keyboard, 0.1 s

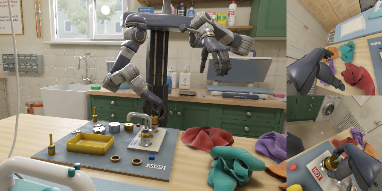R 53 267 875, 0 100 0, 99 0 15, 48, tips 14 15 124, 24 78 125, 7 78 125, -10 42 58, -22 41 53. L 266 42 783, 0 100 0, -28 0 96, 96, tips 15 12 123, 21 -106 124, 4 -106 125, -13 -107 122, -28 -104 102. Base. Camera 352, 0 18 98, 100 -3 0

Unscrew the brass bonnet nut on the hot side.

R> d1 r1 e10
